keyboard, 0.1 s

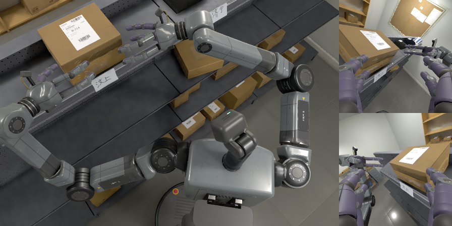R -134 829 675, -96 28 -7, 5 41 91, 151, tips 22 -88 176, 22 87 176, -22 87 176, -22 -88 176. L -316 822 548, 45 29 85, 83 -49 -26, 139, tips 22 79 176, 22 -79 176, -22 -79 176, -22 79 176. Camera 1919, 1 90 43, 100 -1 0

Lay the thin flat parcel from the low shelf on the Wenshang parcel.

R> d9 r2 s12 L> d9 r2 s12
